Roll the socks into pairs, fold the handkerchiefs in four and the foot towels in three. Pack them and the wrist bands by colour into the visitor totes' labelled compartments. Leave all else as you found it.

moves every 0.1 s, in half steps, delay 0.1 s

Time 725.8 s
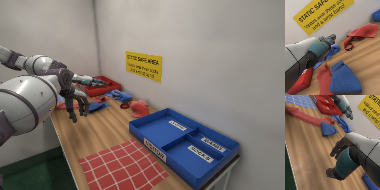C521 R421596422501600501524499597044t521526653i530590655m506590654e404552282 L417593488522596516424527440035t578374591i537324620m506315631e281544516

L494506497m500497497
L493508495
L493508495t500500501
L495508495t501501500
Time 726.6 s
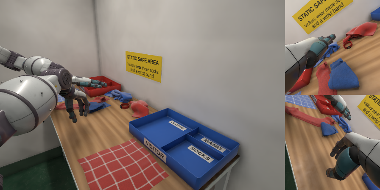C521 R421596422501600501524499597044t521526653i530590655m506590654e404552282 L414596487522596517425527440036t575373592i537323619m506310626e279545516

L493508495t499499500
L493508495502500500500
L493510495
L493510493t501500500
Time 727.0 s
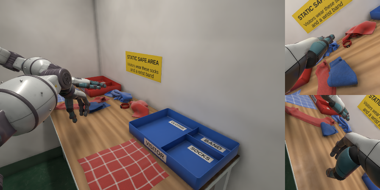C521 R421596422501600501524499597044t521526653i530590655m506590654e404552282 L413597486522596517424528441035t574372592i537323619m506310626e278546516

L495508495t499500500
L495506495t500501500
L493508495t497499500
L493510495
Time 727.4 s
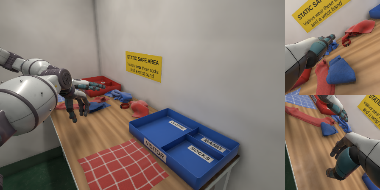C521 R421596422501600501524499597044t521526653i530590655m506590654e404552282 L411599485522596517424528441037t577374591i537323619m506310626e277547515

L493508495t497498500
L493508495t501500500
L493508495t500500501
L493508495t500501500
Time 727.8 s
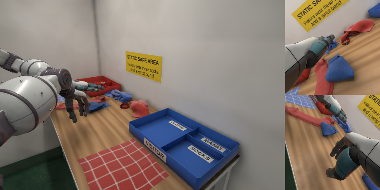C521 R421596422501600501524499597044t521526653i530590655m506590654e404552282 L410601484522596517424528441036t574372592i537323619m506310626e276548514

L495508495t501500500
L495508495t499500500
L495508493t499499500
L493508495
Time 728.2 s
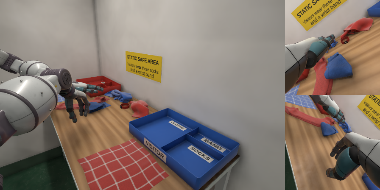C521 R421596422501600501524499597044t521526653i530590655m506590654e404552282 L409603483522596517424528441036t573373592i537323619m506310626e275549514

L493510495
L493510495
L493508493t501500500
L493508495e498496504
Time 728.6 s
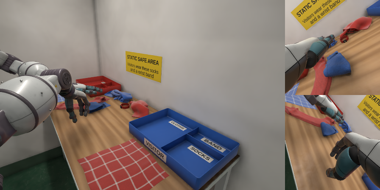C521 R421596422501600501524499597044t521526653i530590655m506590654e404552282 L407605481522596517424528441035t573372592i537323619m506310626e274550513

L495508495t499500500e498496504
L495508495500502500500t496499500
L493510493
L493508495t494497500
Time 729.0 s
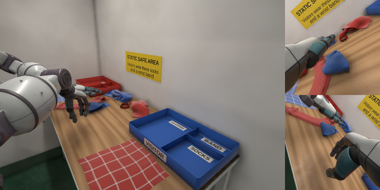C521 R421596422501600501524499597044t521526653i530590655m506590654e404552282 L406606480522596517424528441036t575373591i537323619m506310626e273549514

L495508495t497498500
L494510497t498499500
L494510497t501501500
L494510497t499500500
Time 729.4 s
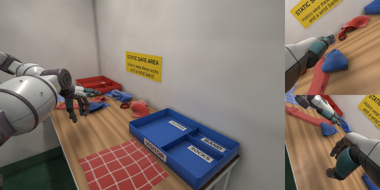C521 R421596422501600501524499597044t521526653i530590655m506590654e404552282 L404608479522596517424528441035t572372592i537323619m506310626e272550513

L495510495t501500500
L495512495
L497510496
L497510496
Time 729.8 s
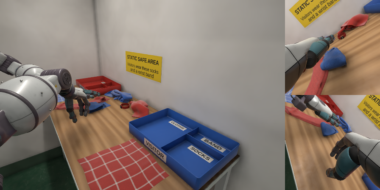C521 R421596422501600501524499597044t521526653i530590655m506590654e404552282 L403610479522596517424528441035t573372592i537323619m506310626e272551512

L495510495
L494510497
L496510498
L498512498
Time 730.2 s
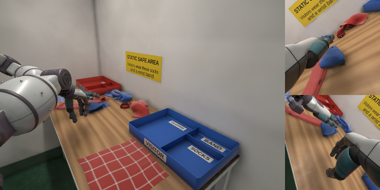C521 R421596422501600501524499597044t521526653i530590655m506590654e404552282 L402612478522596517424528441035t573372592i537323619m506310626e271552512

L498512498
L498512498
L496512498
L496512498
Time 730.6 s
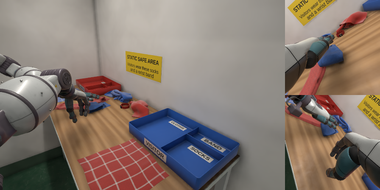C521 R421596422501600501524499597044t521526653i530590655m506590654e404552282 L402615477522596517424528441035t573372592i537323619m506310626e270553511

L498510500
L498510500
L498512498e502500500
L498512498
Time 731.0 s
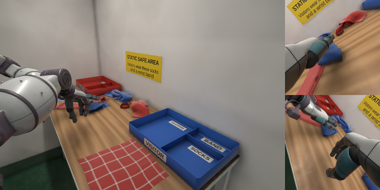C521 R421596422501600501524499597044t521526653i530590655m506590654e404552282 L401617477522596517424528441035t573372592i537323619m506310626e270554510

L500512500
L500512500
L498512500
L498512500
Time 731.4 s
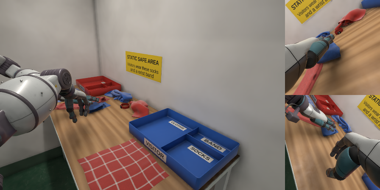C521 R421596422501600501524499597044t521526653i530590655m506590654e404552282 L401620477522596517424528441035t573372592i537323619m506310626e270554510

L498512500
L500512498
L500512498
L500512500
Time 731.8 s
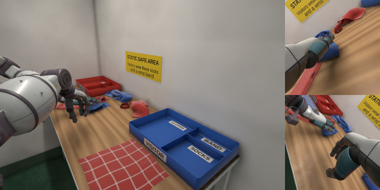C521 R421596422501600501524499597044t521526653i530590655m506590654e404552282 L401622477522596517424528441035t573372592i537323619m506310626e270555509

L498512500
L498510500
hold
hold
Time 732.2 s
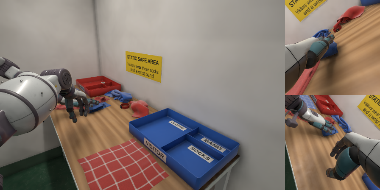C521 R421596422501600501524499597044t521526653i530590655m506590654e404552282 L401625477522596517424528441035t573372592i537323619m506310626e270556508

hold
hold
L497500496
L491500489
L484500484e496500500
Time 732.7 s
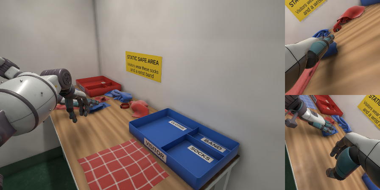C521 R421596422501600501524499597044t521526653i530590655m506590654e404552282 L400625476522596517424528441035t573372592i537323619m506310626e269556508

L480498481
L480498479
L478502479
L477502477500498500500
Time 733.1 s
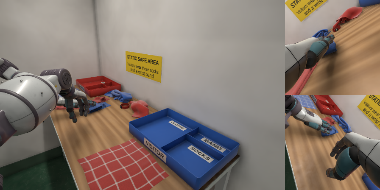C521 R421596422501600501524499597044t521526653i530590655m506590654e404552282 L396624472522596517424528441035t573372592i537323619m506310626e267557507

L476500479
L480500479
L484500484e496500500
L488502486
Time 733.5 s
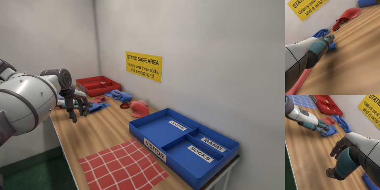C521 R421596422501600501524499597044t521526653i530590655m506590654e404552282 L391624467522596517425528441035t573372592i537323619m506310626e265558506

L491500491
L495500493
hold
hold
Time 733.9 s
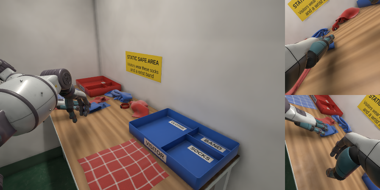C521 R421596422501600501524499597044t521526653i530590655m506590654e404552282 L390624466522596517425528441035t573372592i537323619m506310626e264558506

L500500500
hold
hold
hold
L500498500
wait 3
L496506498
L493512495
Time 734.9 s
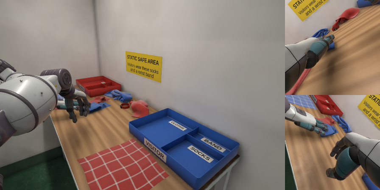C521 R421596422501600501524499597044t521526653i530590655m506590654e404552282 L390624466522596517425528441035t573372592i537323619m506310626e264558506

L487516490500502500500
L483512490
L477508487500504500500
L474504483
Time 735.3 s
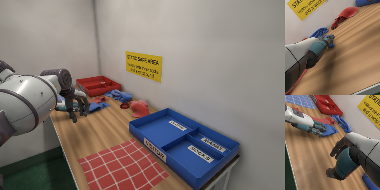C521 R421596422501600501524499597044t521526653i530590655m506590654e404552282 L387627464522596517424528441035t573372592i537323619m506310626e261559505

L472502482500504500500e483496504
L474502483500504500500e485494506
L474502485500504500500
L474500485498504500500
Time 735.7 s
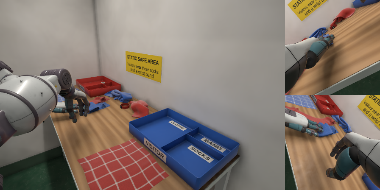C521 R421596422501600501524499597044t521526653i530590655m506590654e404552282 L382627461523596517422528444035t573372592i537323619m506310626e258558506

L472502482498504502500
L472502482500504502500
L476502485500504500500
L479502487500504500500
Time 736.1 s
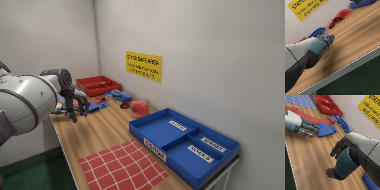C521 R421596422501600501524499597044t521526653i530590655m506590654e404552282 L376628457523596516421528446035t573372592i537323619m506310626e253558506

L483500490
L487500492500502500500
hold
L498502498
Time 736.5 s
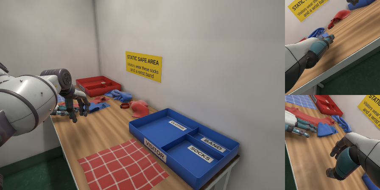C521 R421596422501600501524499597044t521526653i530590655m506590654e404552282 L373627455523596515420528448035t573372592i537323619m506310626e251558506

hold
hold
L491482505500504500500e496482516
L481464508500508500500e484464528
L472446515500512500500
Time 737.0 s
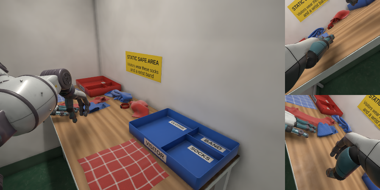C521 R421596422501600501524499597044t521526653i530590655m506590654e404552282 L372625456524596515419528449035t573372592i537323619m506310626e250554509

L468438518500516502500
L466436528498520504500
L467438540497522506500
L471442557497524508500
